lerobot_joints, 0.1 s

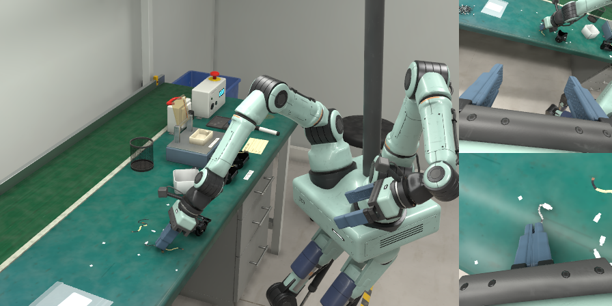R joints -38 53 -29 90 115 -18 90, 528 -42 778, 57 -11 -82, -20 -98 0, 2. L joints 55 -10 -4 109 48 88 60, 227 366 1060, 54 -64 -54, -73 -68 9, 94. Torso joints 277. Camera 985 1323 1774, -39 -81 -44, -91 41 4
{"right_j1.pos": -38.3, "right_j2.pos": 53.5, "right_j3.pos": -28.9, "right_j4.pos": 89.9, "right_j5.pos": 114.9, "right_j6.pos": -17.7, "right_j7.pos": 90.5, "right_grip.pos": 2, "left_j1.pos": 55.2, "left_j2.pos": -9.7, "left_j3.pos": -4.5, "left_j4.pos": 108.6, "left_j5.pos": 48.4, "left_j6.pos": 88.3, "left_j7.pos": 59.9, "left_grip.pos": 100, "t1.pos": 277.0}

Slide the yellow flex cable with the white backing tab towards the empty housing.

{"right_j1.pos": -37.4, "right_j2.pos": 52.1, "right_j3.pos": -28.0, "right_j4.pos": 92.1, "right_j5.pos": 111.1, "right_j6.pos": -12.6, "right_j7.pos": 86.4, "right_grip.pos": 3, "left_j1.pos": 55.2, "left_j2.pos": -9.6, "left_j3.pos": -4.4, "left_j4.pos": 108.6, "left_j5.pos": 48.4, "left_j6.pos": 88.3, "left_j7.pos": 59.9, "left_grip.pos": 100, "t1.pos": 277.0}
